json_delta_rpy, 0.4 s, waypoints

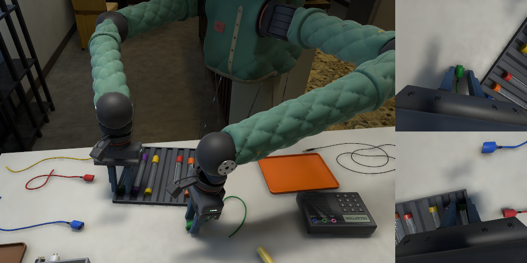R 929 306 876, 21 19 -96, 68 -74 0, 25. L 868 508 867, 23 -12 -97, -47 -88 0, 30. Camera 1159 804 1457, -57 -55 -61, -70 71 1

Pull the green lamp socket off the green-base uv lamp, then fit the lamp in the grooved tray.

{"right": {"position": {"x": -0.1, "y": 0.4, "z": 66.0}}, "left": {"position": {"x": 0.2, "y": 0.2, "z": 65.7}, "rotation": {"roll": 0.1, "pitch": -0.1, "yaw": 0.0}}}
